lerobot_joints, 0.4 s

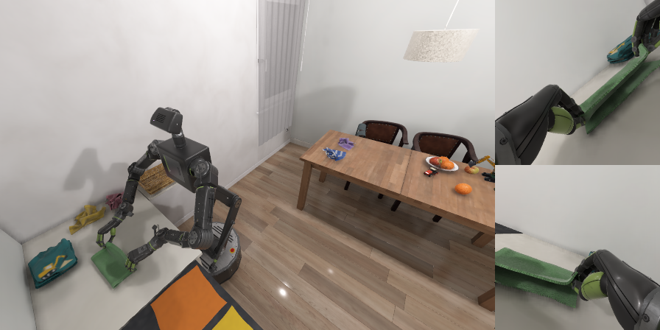R joints 30 47 -65 96 -39 -26 117, 546 -162 805, 50 40 -77, 84 -1 54, 0, tips 17 44 122, 20 59 125, 4 56 124, -12 52 121, -28 54 109. L joints 55 36 -104 103 -31 -60 109, 511 72 803, 55 -14 -82, -80 20 -57, 0, tips 16 -37 125, 20 -52 126, 4 -50 126, -12 -47 122, -28 -49 109. Torso joints 435. Base. Camera 496 874 1774, -63 -52 -58, -62 78 -4
{"right_j1.pos": 29.8, "right_j2.pos": 47.1, "right_j3.pos": -65.1, "right_j4.pos": 95.6, "right_j5.pos": -38.7, "right_j6.pos": -26.0, "right_j7.pos": 117.0, "right_grip.pos": 0, "right_thumb_x.pos": 17.3, "right_thumb_y.pos": 44.2, "right_thumb_z.pos": 121.9, "right_index_x.pos": 20.3, "right_index_y.pos": 59.2, "right_index_z.pos": 125.5, "right_middle_x.pos": 3.9, "right_middle_y.pos": 55.5, "right_middle_z.pos": 123.8, "right_ring_x.pos": -12.4, "right_ring_y.pos": 52.2, "right_ring_z.pos": 121.4, "right_little_x.pos": -27.6, "right_little_y.pos": 54.2, "right_little_z.pos": 109.4, "left_j1.pos": 55.4, "left_j2.pos": 36.0, "left_j3.pos": -104.4, "left_j4.pos": 102.8, "left_j5.pos": -30.5, "left_j6.pos": -60.1, "left_j7.pos": 108.5, "left_grip.pos": 0, "left_thumb_x.pos": 16.0, "left_thumb_y.pos": -37.3, "left_thumb_z.pos": 125.4, "left_index_x.pos": 20.1, "left_index_y.pos": -52.0, "left_index_z.pos": 126.0, "left_middle_x.pos": 4.3, "left_middle_y.pos": -50.4, "left_middle_z.pos": 125.6, "left_ring_x.pos": -12.2, "left_ring_y.pos": -47.3, "left_ring_z.pos": 121.7, "left_little_x.pos": -27.8, "left_little_y.pos": -49.1, "left_little_z.pos": 109.3, "t1.pos": 435.1, "forward.pos": 0.0, "left.pos": 0.0, "turn_left.pos": 0.0}

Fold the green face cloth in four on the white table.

{"right_j1.pos": 28.1, "right_j2.pos": 45.8, "right_j3.pos": -63.6, "right_j4.pos": 93.6, "right_j5.pos": -41.6, "right_j6.pos": -24.7, "right_j7.pos": 118.3, "right_grip.pos": 0, "right_thumb_x.pos": 17.4, "right_thumb_y.pos": 57.5, "right_thumb_z.pos": 115.8, "right_index_x.pos": 20.3, "right_index_y.pos": 47.2, "right_index_z.pos": 121.3, "right_middle_x.pos": 4.3, "right_middle_y.pos": 52.0, "right_middle_z.pos": 122.3, "right_ring_x.pos": -12.4, "right_ring_y.pos": 52.2, "right_ring_z.pos": 121.4, "right_little_x.pos": -27.5, "right_little_y.pos": 54.2, "right_little_z.pos": 109.4, "left_j1.pos": 54.1, "left_j2.pos": 35.4, "left_j3.pos": -104.3, "left_j4.pos": 100.9, "left_j5.pos": -32.0, "left_j6.pos": -59.4, "left_j7.pos": 109.6, "left_grip.pos": 0, "left_thumb_x.pos": 17.9, "left_thumb_y.pos": -63.4, "left_thumb_z.pos": 114.6, "left_index_x.pos": 19.4, "left_index_y.pos": -37.8, "left_index_z.pos": 120.4, "left_middle_x.pos": 4.3, "left_middle_y.pos": -44.7, "left_middle_z.pos": 122.3, "left_ring_x.pos": -12.2, "left_ring_y.pos": -47.5, "left_ring_z.pos": 121.7, "left_little_x.pos": -27.8, "left_little_y.pos": -49.3, "left_little_z.pos": 109.3, "t1.pos": 435.0, "forward.pos": -0.2, "left.pos": 0.2, "turn_left.pos": 0.0}
